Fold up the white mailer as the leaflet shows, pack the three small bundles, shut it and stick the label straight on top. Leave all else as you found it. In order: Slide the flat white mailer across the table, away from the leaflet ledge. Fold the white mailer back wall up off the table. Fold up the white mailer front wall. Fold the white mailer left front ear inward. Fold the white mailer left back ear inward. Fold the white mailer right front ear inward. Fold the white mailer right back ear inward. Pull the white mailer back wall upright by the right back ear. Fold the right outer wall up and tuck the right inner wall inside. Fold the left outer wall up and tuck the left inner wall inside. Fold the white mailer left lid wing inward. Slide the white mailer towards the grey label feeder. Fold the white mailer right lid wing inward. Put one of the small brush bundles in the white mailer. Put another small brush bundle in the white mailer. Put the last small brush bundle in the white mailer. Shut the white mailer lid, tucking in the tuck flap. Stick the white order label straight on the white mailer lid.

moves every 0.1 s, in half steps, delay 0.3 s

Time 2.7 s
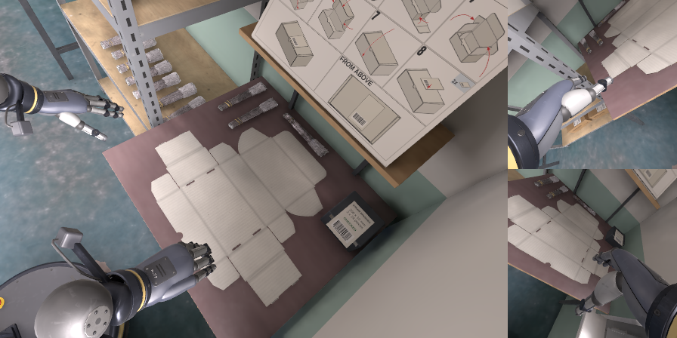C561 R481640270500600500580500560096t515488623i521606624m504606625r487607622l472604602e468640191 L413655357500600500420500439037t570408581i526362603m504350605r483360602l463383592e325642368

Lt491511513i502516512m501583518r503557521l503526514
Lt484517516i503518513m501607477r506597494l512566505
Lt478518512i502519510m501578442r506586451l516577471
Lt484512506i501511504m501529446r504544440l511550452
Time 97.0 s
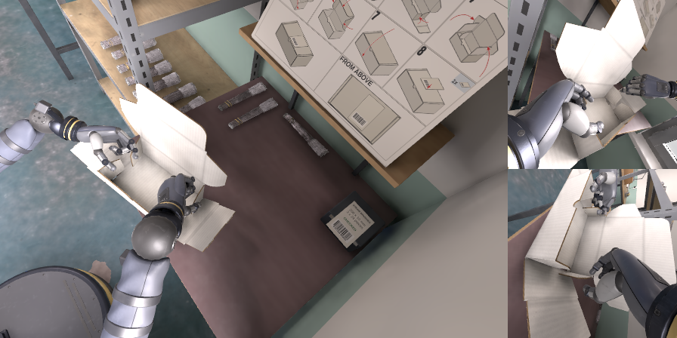C561 R483661315553579529446505584014t515526624i515567625m506544574r490540566l479539560e453643209 L435667342558526423420499440030t515484624i515423625m506456574r490459566l479461560e327677316

R500506502 Li498499501
R500524502 Lt493503500
R502542502
R502548502 Li498501500
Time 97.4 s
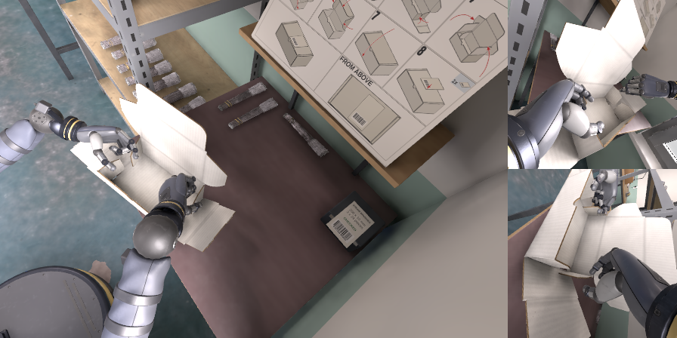C561 R484661315553579530446505584014t515526624i515567625m506543575r490540566l479539560e453643210 L435667342558526423420499440030t515485624i515422625m506456574r490459566l479461560e327677316

R503540504
R502524502 Li499501499
hold
Lt493502499
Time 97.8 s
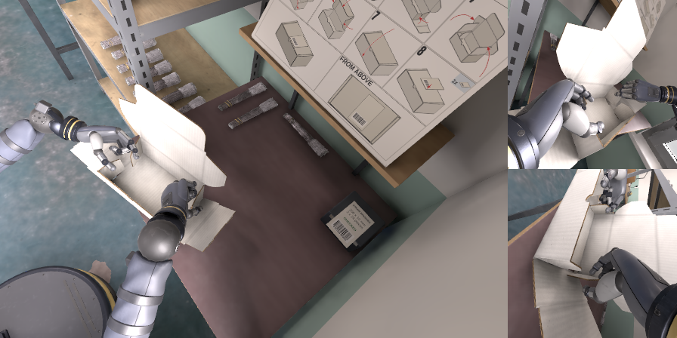C561 R484670315553579530446505584014t515526624i515567625m506543575r490540566l479539560e451645209 L435667342558526423420499440031t515485624i515422626m506456574r490459566l479461560e327677316

R500500502t500506500i500497500
hold
Rt500506500i500496500
Rt500505500i500496500
Rt500505500i500496500
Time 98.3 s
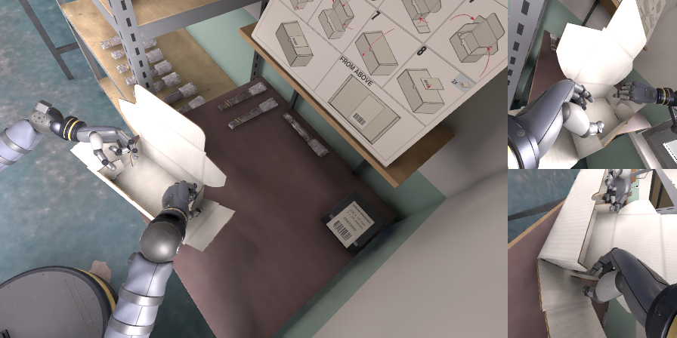C561 R484671315553579530446505584013t515527625i515567625m506543575r490540566l479539560e451647209 L435667342558526423420499440029t515484624i515423625m506456574r490459566l479461560e327677316

Rt500505500i500496500 Li498498499
Rt500505500i500496500
Rt500505500i501496500
Rt500505500i501496500 Li498498500
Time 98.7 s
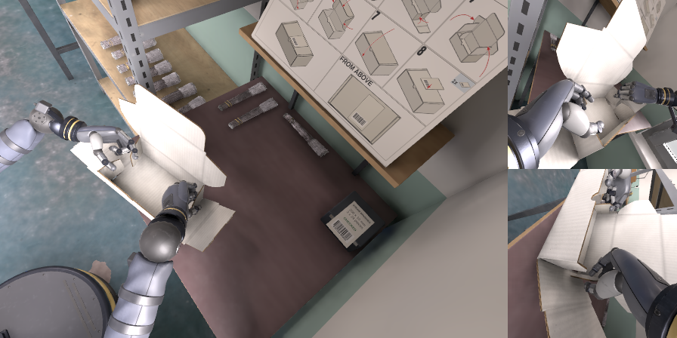C561 R484671315553579530446505584003t515534625i516562625m506543575r490540566l479539560e451647209 L435667342558526423420499440029t515484624i515423625m506456574r490459566l479461560e327677316

Rt500501499i500499500 Lt492503500
Rt501509496i501491496m500500498r500500499l500500499
Rt502517493i503483493m500500497r500500497l500500497
R500504500t503520491i504480491m500500497 L500516498500500500500
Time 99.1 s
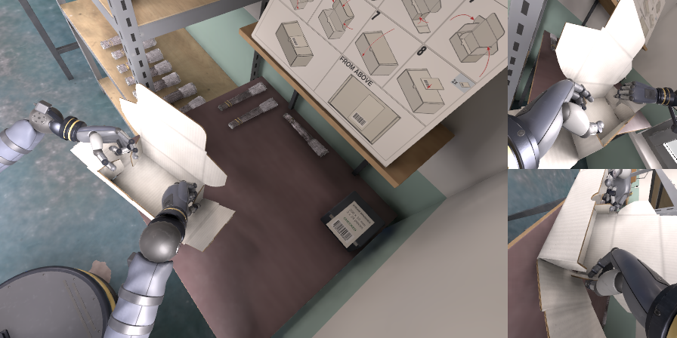C561 R484671315553579530446505584000t515540625i516559626m506543575r490540566l479539560e451647209 L435667342558526423420499440030t515484624i515422625m506456574r490459566l479461560e327677316

R496510499503500495500t501512495i502487495m500500497r500500497l501500497 L497512496505500495500i498500500
R491514491505502491500t500506498i498491497m500500497r500500497l501501498 L497508496511500492500
R485514480503504493500t502509497i497490496m500500497l501501498 L497508496t492504499
R481508471501506496500t505512496i501488496m500500497r500500497l500500498 L497508496504500497500i501501500
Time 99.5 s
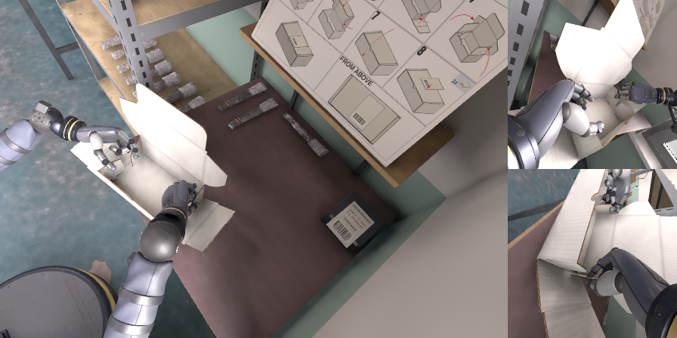C561 R483671315553579530446505584000t516543623i519556625m506544572r490540563l479539557e451647209 L435667342558526423420500440030t515484625i515422625m506456574r490459566l479461560e327677316

R480506465500506498500t506515494i502486494m500500497l500500498
R478504465500508500500t506517493i502484493m500500497r500501497l500500498
R476504465500508500500t506519492i503482492m500500497l500501498 Lt492505499
R476504465498508500500m500500497
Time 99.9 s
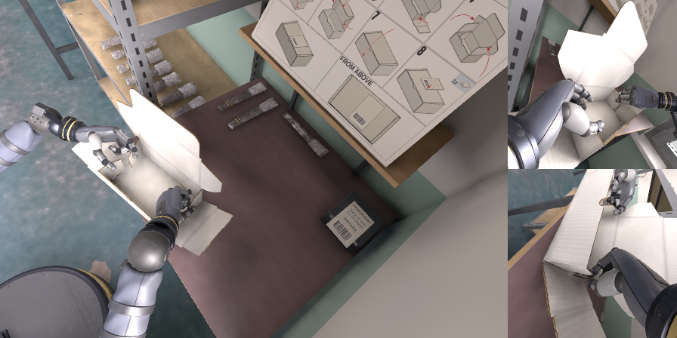C561 R480673312558576531448505585000t513542623i517556624m506544568r490540560l479540555e449650203 L435667342559528424421506440029t516483625i514421625m506456574r490459566l479461560e327677316

R475504468498508500500m500501498r499501499l500501499
R476504473498506500500m500501498r499501499l500501499 Lt492504499
R485504484
Ri498482491r500501499 Lt492502499
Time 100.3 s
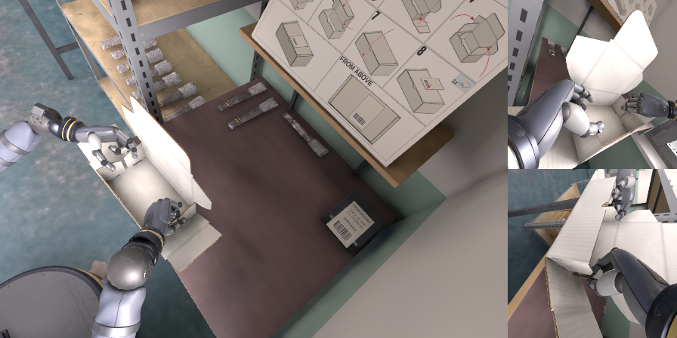C561 R476673304560575528453505588000t516543623i520555625m506544564r490541557l479541552e448653195 L434667342559528424421506440030t515485624i514422625m506456574r490459566l479461560e327677315

hold
Rt503519492i496481491r500501499
Rt504521491i493482491
Lt491501500
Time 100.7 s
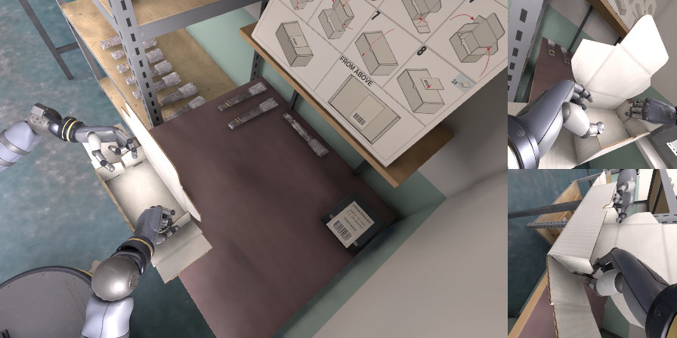C561 R473673300561575526455505589000t517542623i524554624m506545562r490542556l478542551e447654192 L434667342559528424420506440032t515486624i514422625m506456574r490459566l479461560e327677315

R500502502500500500500t509521490i499484492
R502502502t512521490i503487494 L498506498502494500500
Rt511515494i501493497 L496502501500486500500t491500499e476506490
Rt508509497i500497499l500500499 L496504501497488505500t492500499
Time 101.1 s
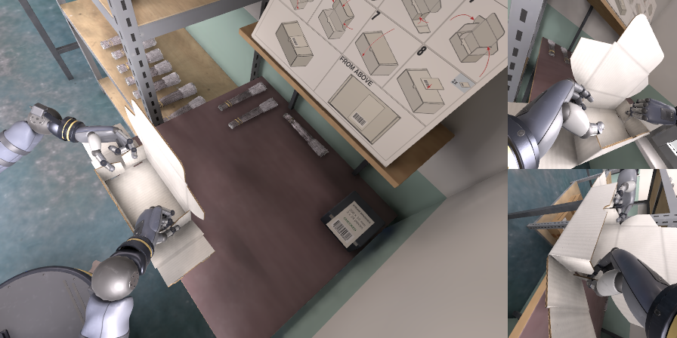C561 R472673300560576526455505589000t512541624i517553624m507545562r490543556l478542551e447654192 L434667342559528424420506440031t515486624i514422625m506456574r490459566l479461560e327677315

Rt508511496i500494498 L498510498493496509500t494500499
Rt506508497i500495498 L500512500493500509500
L500514500495500507500t496501499
L498516498t497501499
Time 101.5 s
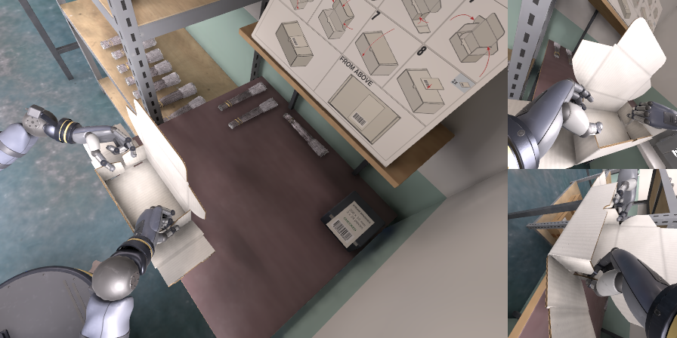C561 R472673300560575526455505589000t515542624i517555624m507545562r490543556l478542551e447654192 L434666342564528428425504435030t512485624i514422625m506456574r490459566l479461560e324678315

L498518498
L500518498t497502500
hold
Lt496503500
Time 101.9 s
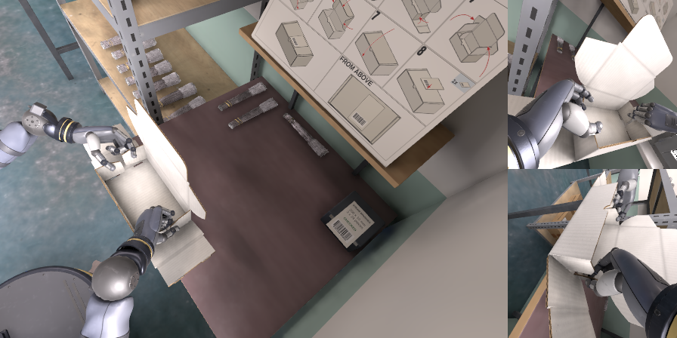C561 R472673300560575526455505589000t516541624i516555624m507545562r490543556l478542550e447654192 L434667342563528427425498434028t513483624i516423625m506456574r490459566l479461560e324677316

hold
Lt496503500
Li498499501
hold
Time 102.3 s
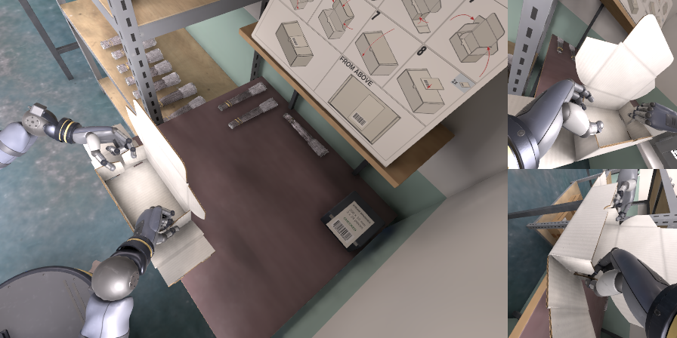C561 R472673300560575526455505589000t516541624i516555624m507545562r490543556l478542550e447654192 L434667342563528428425499434029t515484624i516423625m506456574r490459566l479461560e324677316

Lt496502500
L497516496495500507500
R500504500 L495516495493500509500i498500499
R500506500 L495516495493502509500m501500501
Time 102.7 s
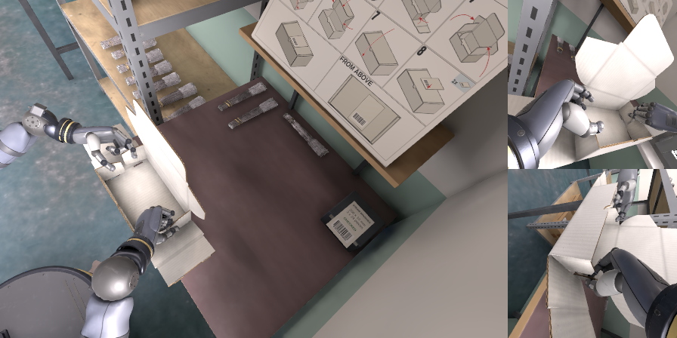C561 R472673300560575526455505589000t517541624i516555624m507545562r490543556l478542550e447654192 L434667342563528428425499434030t515484624i516422626m506456574r490459566l479461560e324677316

R500506500
Rt503509497i501495499 L499516496497500505500
Li497498499
L500516498
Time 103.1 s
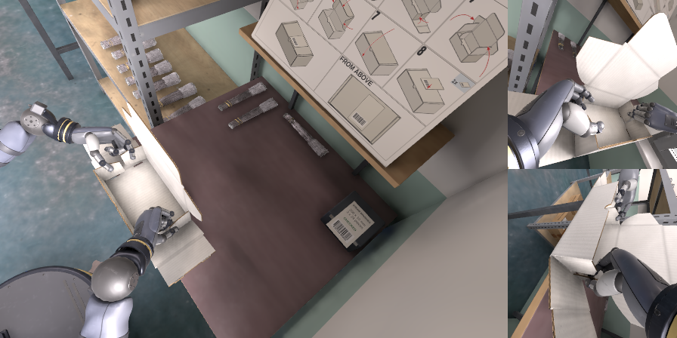C561 R472674300560575526455505589000t517541624i516555624m507545562r490543556l478542550e446654191 L433667342561529426425494435030t515485625i516423626m506456574r490459566l479461560e323677316

Lt496501499
Li497497500m499500500
hold
R502504502 Li497496500
L500518500
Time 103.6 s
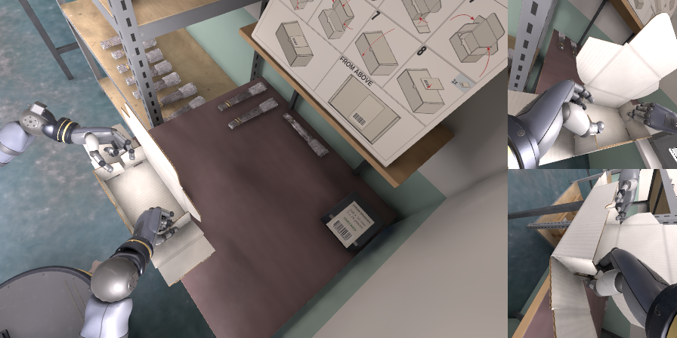C561 R472674300560575526455505589000t517541624i517556625m507545562r490543556l478542550e446654191 L433667341561529426425493434029t515485625i515424625m507456575r490459566l479461560e323677316

Lm500501500
Lt495501500
Lt495500500
R504502501t501505499i500496499
Rt500501500i500499500 Li497496500
R504500501t500499500i500501500 Lm501500499
R502498502t501497500i500502500
R502490502t501500500i500499500
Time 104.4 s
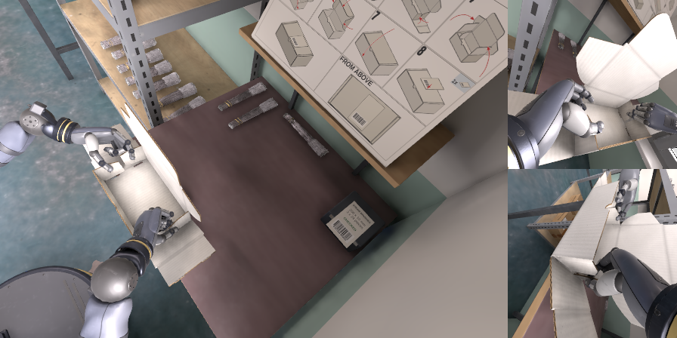C561 R472674299560575526455505589000t516541624i516556625m507545562r490543556l478542550e446654191 L433667341561529426425494435029t515484624i515423625m506457575r490459566l479461560e323677316

R504470501t500499500i500500499 Lm500499500
R504452501t499490500i499508500m500500502r500499502l500499501
R504446499500500502500t499485500i499515499m500499505r500499504l501497503
R501448496505500505500t499487500i499514500m500499508r500498507l500499504
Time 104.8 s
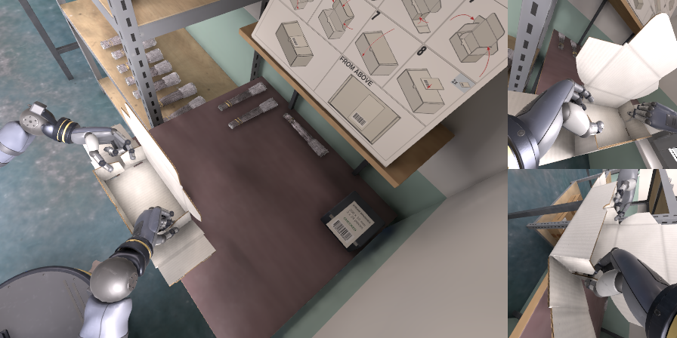C561 R472670299560575526455505589000t517540624i516558625m507545562r490543556l478542550e447653191 L433667341562529427425494434029t515484624i515422626m507457574r490459566l479461560e323677316

R497450492516498514500t499492500i499505500l501499503
R498452484528496522500m500500506r500500503l501500506
R510458476530496524500r500500502 Lm499500501
R525464468530496524500i500498500r500500502 Lt496500500
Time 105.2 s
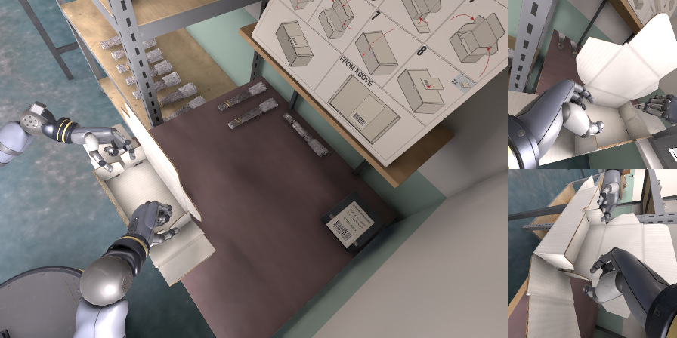C561 R472660299558576529455501589017t516526624i515572625m507544569r490541561l478540554e450650192 L433667341562529427425494434030t515484624i515422626m507456574r490459566l479461560e323677316

R538474458530496526500m500500502r500500502e485504444
R546484448530496526500r500500502 Lm500500501
R555496441528498526500
R559508436528498526500 Li497498499
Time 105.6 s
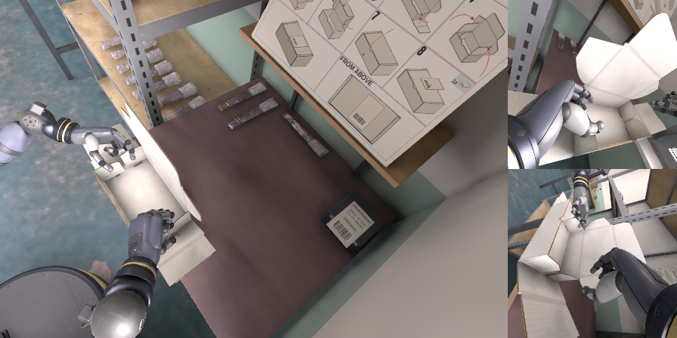C561 R474650293543576548455473585018t515524624i515570625m507544573r490541564l479539559e449649182 L433667341562529427425494434029t515484624i515422626m506456574r490459566l479461560e323677316

R558524432530498526500
R552540433530498524500
R541558437528498524500 Lt496501500
R524574448528500526500 Li497497500
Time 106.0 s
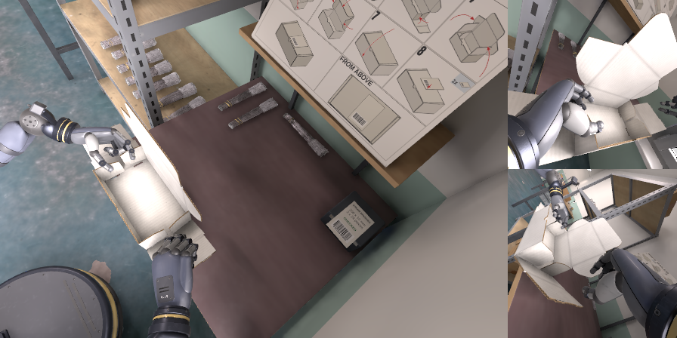C561 R485650279528571565461446575018t515524624i515570625m507543574r490541566l479539559e444651170 L433667341562529427425494434029t515484625i515423625m506456575r490459566l479461560e323677316

R498590464528500526500 Lm501500500
R481590483526500522500 Lt496501499
R477568497517500516500 Li497497500
R483540505509500509500
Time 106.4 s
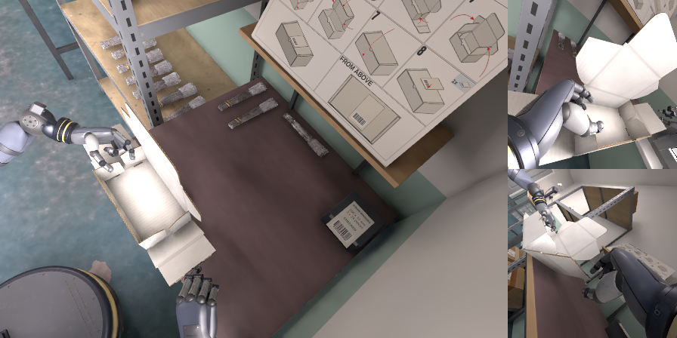C561 R492662266516558580473425560018t515524624i515570625m507543574r490541566l479539559e433661168 L433667341562529427425494434029t515484625i515423625m506457574r490459566l479461560e323677316

R493518505 Lt496502500
R499506504
Lm499500500
Li497497499
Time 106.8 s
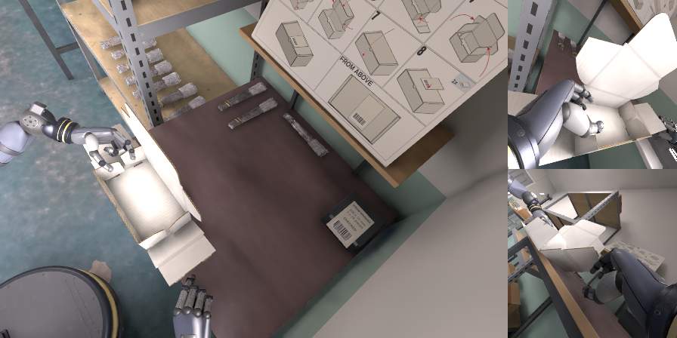C561 R488675265510549587481415550018t515524624i515570625m507543574r490541566l479539559e423670173 L433667341562529427425494434029t515484624i515422626m507457574r490459566l479461560e323677316

R499498504498498502500t500498500i500502500
R496490511498496502500
R493484517496494503500t500496500i500504500 L500518500498500502500
R491480518497492505500
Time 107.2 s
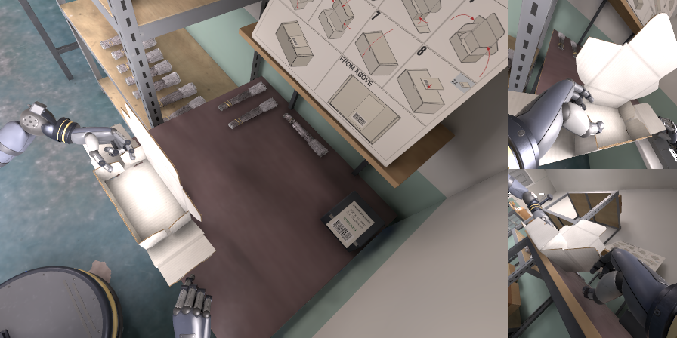C561 R487675265510549586481416550018t515524624i515570625m507543574r490541566l479539559e423670173 L433667341562529427425494434030t515485624i515423625m506457574r490459566l479461560e323677316

R487478522495490505500t500495500i500505500 Li497496500
R483474531491486507500 L502518500
R478468538487482508500t500495500i500504500
R474466541485480508500t500497500e543470505
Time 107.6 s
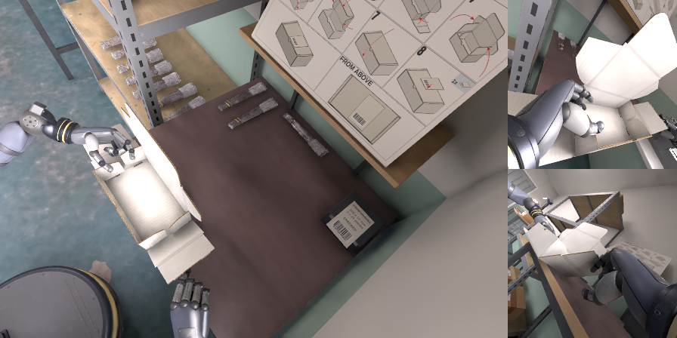C561 R485671268504551586481416551024t515520624i515574625m507543575r490541566l479539559e425669173 L433667341562529427425494434030t515485625i515423625m506457574r490459566l479461560e323677316

R473468545483480509500
R471474549481478509500 Lt495500500
R470480551481478507500 Lm501500500
R468486554481478507500
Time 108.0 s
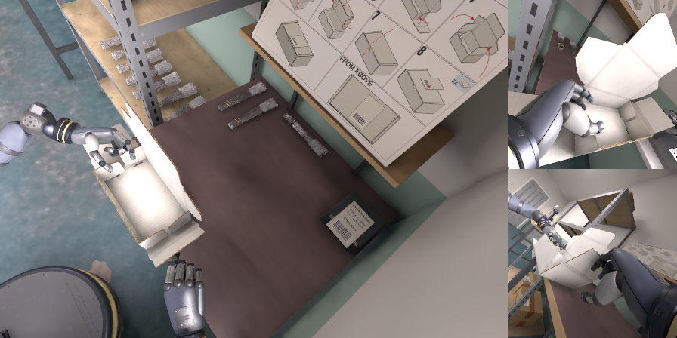C561 R479664276490559580478420557030t515515624i515578625m507543575r490541566l479539559e432664174 L433667341562529427425494434030t515485625i515422625m506457574r490459566l479461560e323677316

R470492553481476507500i500501501 Lt496500499
R479504550481472509500
R485512545483474507500
R484520541480480499500i500501500
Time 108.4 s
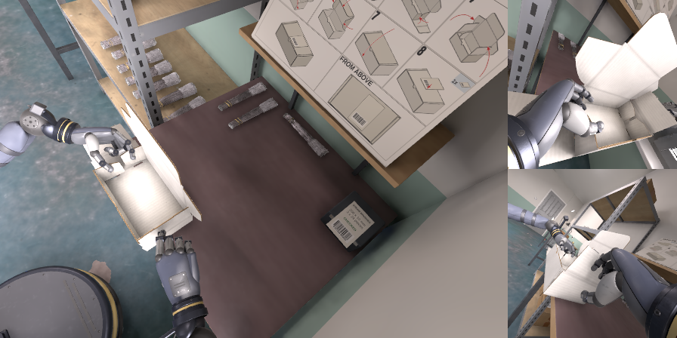C561 R471660286474569567472428563031t515515624i515578625m507543575r490541566l479539559e441659182 L433667341562529427425494434030t515484625i515422625m507457574r490459566l479461560e323677316

R483526535479488493500t500502500i500498500 Li498497500m499499501
R488526526480494489500t500508500i500492499m500500498r500500499 Lt496502500
R492520515484498488500t501515498i501486498m500500497r500500497l500500497
Rt500500501i500501500m499500500r500500501l500500501
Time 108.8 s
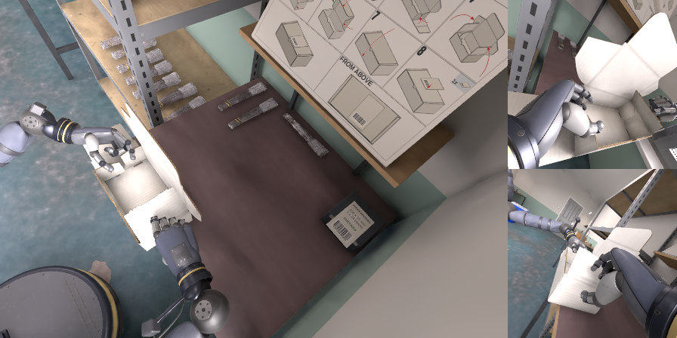C561 R466663295462578550462438568030t515515624i515577626m507543575r490541566l479539559e448652197 L433667341562529427425494434029t515483624i515422625m507457574r490459566l479461560e323677316

R502506502t500495500i500504500
Rt500492501i500507501m500500502r500500502l500500502
Rt500497500 Li498497499
hold
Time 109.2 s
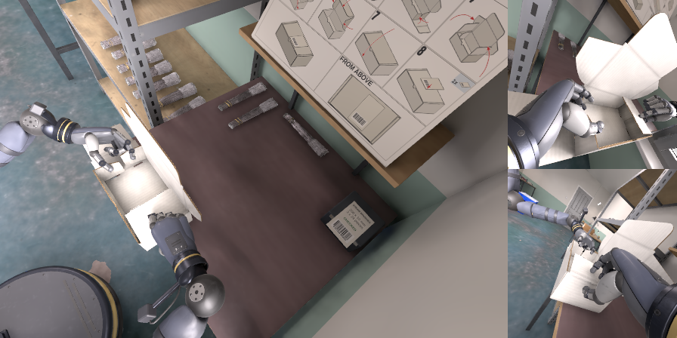C561 R465666297466583544458445572024t515520624i515574625m506543574r490540566l479539559e449651198 L433667341562529427425494434030t515484624i515422626m506456575r490459566l479461560e323677316

Ri499501500 Lm500501500
hold
R499506506491500493500i499500499 Li497496500
R498512512479502485500t500501500i500499499 Lt495501500m501500499
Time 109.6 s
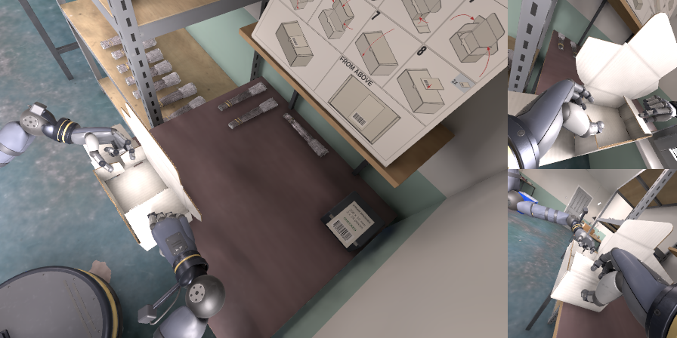C561 R465666296466583544458445572029t515517624i515578626m506543574r490540566l479539560e449651198 L433667341562529427425494434029t515484624i515423625m506456575r490459566l479461560e323677316

R498514512477502481500t500505499i501495499
R499512508482500487500t501517497i502483498m500500498r500500498l500500498
R501510504489500494500t501513498i502487499m500500497r500500497
R502510502493500495500t500504500i500494500m500500497r500500497l501500497 Lt495501499
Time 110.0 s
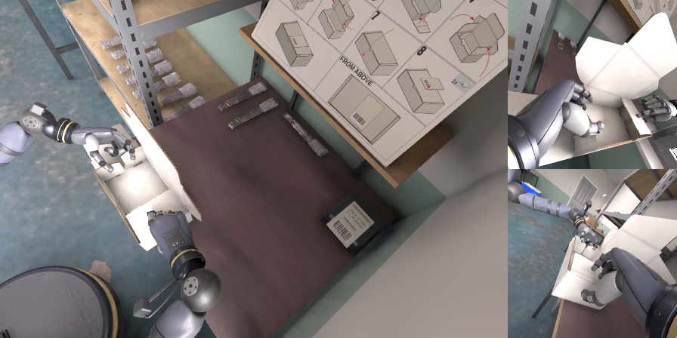C561 R465667297472589536455455577028t515517624i515578625m506543574r490540566l479539560e450649199 L433667341562529427425494434030t515484625i515422625m506457574r490459566l479461560e323677316

R504510501495500497500t500503500i500497500m500500497r500500498
R502512502495500497500t500502500m500500499 Lm499500500
R502514502491500493500i500495499
R504514501486500490500e510484500
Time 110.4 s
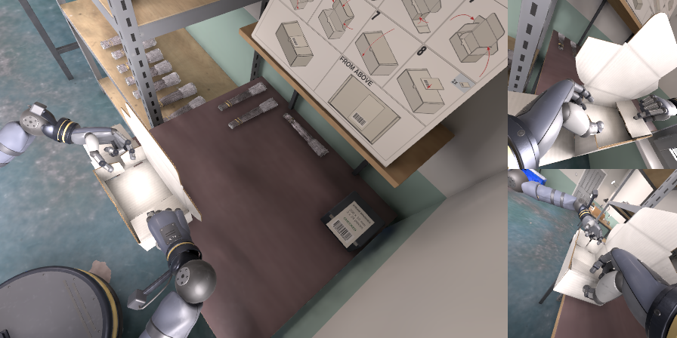C561 R465668297478593529452463580016t515526623i516571625m506543571r490540563l479539557e452647200 L433667341562529427425494434029t515484624i515422625m507456574r490459566l479461560e323677316

R504514501482500489500
R504514501482500487500 Lm500500501
R502514502482500487500i500497500
R502512500484500486500
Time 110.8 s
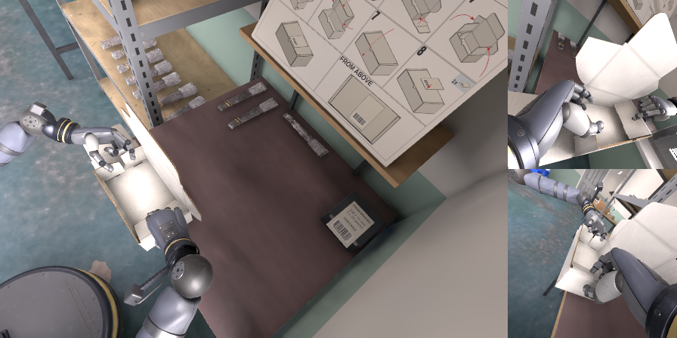C561 R465670297484597521450474583013t515528623i515569624m506543570r490540563l479539557e454644200 L433667341562529427425494434029t515484624i515422625m506456574r490459566l479461560e323677316

R504512499484500488500
R506510499484500490500
R504508501487500492500
R506506501491500493500t500503500i501494500
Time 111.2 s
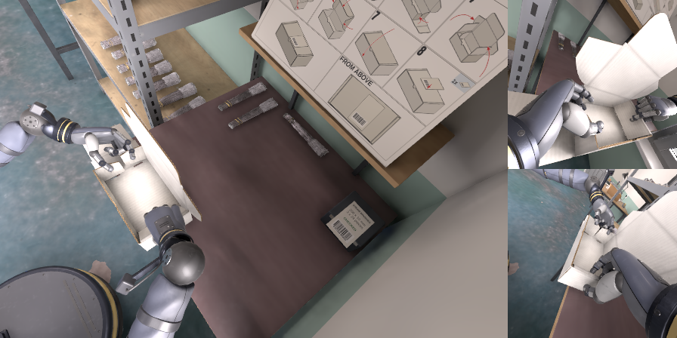C561 R465672297493599511448487585013t515528623i515570625m506543570r490540563l479539557e455642202 L433667341562529427425494434029t515484624i515422625m506457574r490459566l479461560e323677316

R506506501493500495500i501494499 Lt496501500
R506506501495500497500t500503500
R506506499503500504500t500503500i500494499
R508504497514500512500
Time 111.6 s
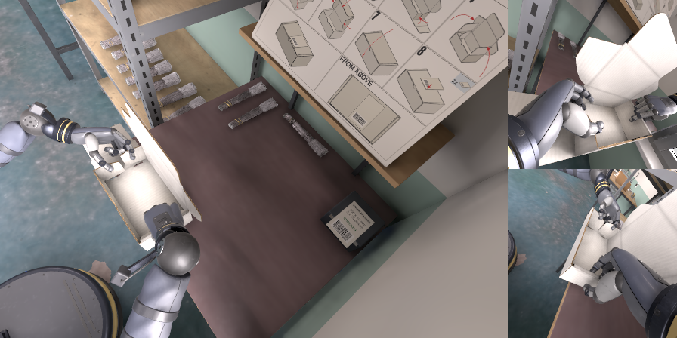C561 R466672296499600503448497585011t516529623i516568625m506543570r490540563l479539557e456639204 L433667341562529427425494434029t515484624i515422625m506457574r490459566l479461560e323677316

R509504494523500519500
R509504494526500522500t500502499i501494499
R511504494528500522500t500503499i501492498 Li498496500
R511504494528502522500t500504499i501491498
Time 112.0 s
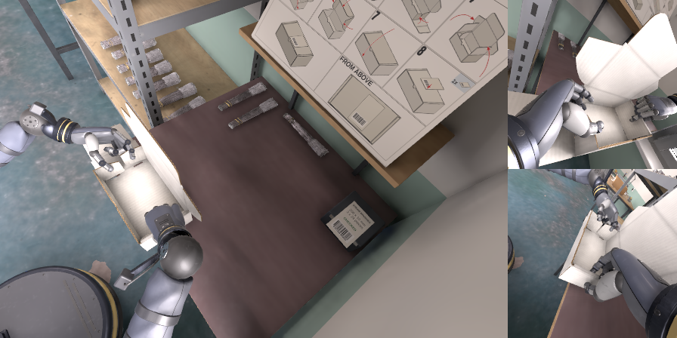C561 R466672296492599511448486584007t516533623i515567625m506543570r490540563l479539557e455642202 L433667341562529427425494434029t515484624i515422625m506457574r490459566l479461560e323677316

R509504494525502520500t500505499i501490498
R508504497523500519500t500505499i501488497m500500499r500501499 Lm501499500
R508502497521500517500t500506498i501487496l500501499 Lt496500500
R508502497519500517500t500508498i501487496
